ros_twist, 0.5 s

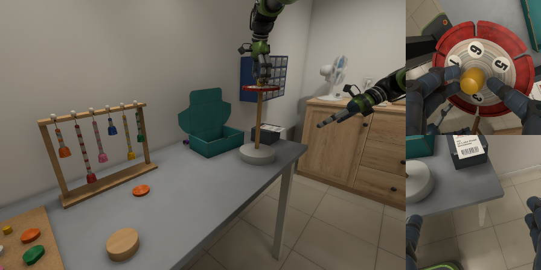R 330 -441 168, 70 -13 -70, -19 -98 0, 126, tips 0 -75 146, 12 74 147, -12 74 147. L 552 -270 333, -23 17 -96, 77 -58 -29, 32, tips 0 25 145, 12 -24 146, -12 -23 147. Base. Camera 171 430 396, 67 -66 -35, -71 -70 -4

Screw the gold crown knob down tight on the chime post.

right_twist: {linear: {x: 0.000, y: 0.000, z: 0.000}, angular: {x: 0.00, y: 0.00, z: 0.00}}
right_gripper: {position: 0.126}
right_thumb: {thumb_x: 0.000, thumb_y: 0.000, thumb_z: 0.000}
right_index: {index_x: 0.000, index_y: 0.000, index_z: 0.000}
right_middle: {middle_x: 0.000, middle_y: 0.000, middle_z: 0.000}
left_twist: {linear: {x: 0.001, y: 0.002, z: 0.001}, angular: {x: 0.00, y: 0.00, z: 0.88}}
left_gripper: {position: 0.035}
left_thumb: {thumb_x: 0.000, thumb_y: 0.001, thumb_z: 0.002}
left_index: {index_x: 0.000, index_y: -0.002, index_z: 0.000}
left_middle: {middle_x: 0.000, middle_y: -0.002, middle_z: 0.000}
cmd_vel: {linear: {x: 0.000, y: 0.000}, angular: {z: 0.000}}
